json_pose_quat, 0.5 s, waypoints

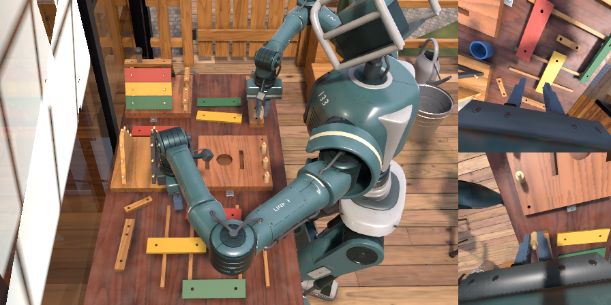R 322 -168 99, 0 0 -100, 94 35 0, 14. L 421 289 147, 0 0 -100, -48 88 0, 36. Base. Camera 70 951 1098, 21 -66 -72, -95 -33 2
{"right": {"position": [0.322, -0.168, 0.099], "rotation": [0.002, 0.570, 0.822, 0.000], "gripper": 0.014}, "left": {"position": [0.421, 0.289, 0.147], "rotation": [0.002, -0.249, 0.969, 0.001], "gripper": 0.036}, "base": [0.000, 0.000, 0.000]}

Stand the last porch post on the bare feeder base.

{"right": {"position": [0.302, -0.120, 0.068], "rotation": [0.000, 0.570, 0.822, 0.001], "gripper": 0.009}}
